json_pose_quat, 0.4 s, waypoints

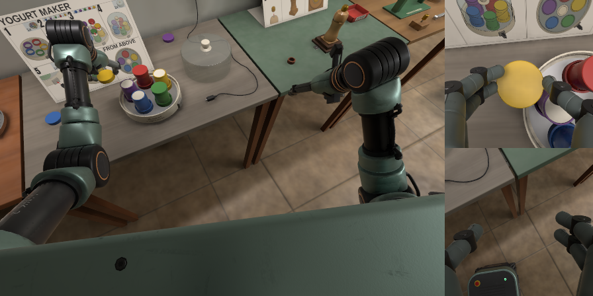R 491 -309 207, 54 -6 -84, -11 -99 0, 86, tips 0 -52 146, 12 51 147, -12 51 147. L 721 341 142, 47 19 -86, 24 -97 -8, 47, tips 0 36 145, 12 -25 146, -12 -32 147. Base. Camera 118 -8 638, 46 -6 -89, -12 -99 0
{"right": {"position": [0.491, -0.309, 0.207], "rotation": [0.015, 0.958, -0.052, 0.280], "gripper": 0.086, "thumb": [0.000, -0.052, 0.146], "index": [0.012, 0.051, 0.147], "middle": [-0.012, 0.051, 0.147]}, "left": {"position": [0.721, 0.341, 0.142], "rotation": [0.070, -0.959, -0.106, -0.252], "gripper": 0.047, "thumb": [0.000, 0.036, 0.145], "index": [0.012, -0.025, 0.146], "middle": [-0.012, -0.032, 0.147]}, "base": [0.000, 0.000, 0.000]}

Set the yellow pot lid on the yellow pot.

{"right": {"position": [0.491, -0.310, 0.207], "thumb": [0.000, -0.053, 0.145]}, "left": {"position": [0.741, 0.206, 0.165], "rotation": [0.086, -0.951, -0.163, -0.246], "gripper": 0.033, "thumb": [0.000, 0.024, 0.143], "index": [0.012, -0.017, 0.144], "middle": [-0.012, -0.019, 0.145]}}
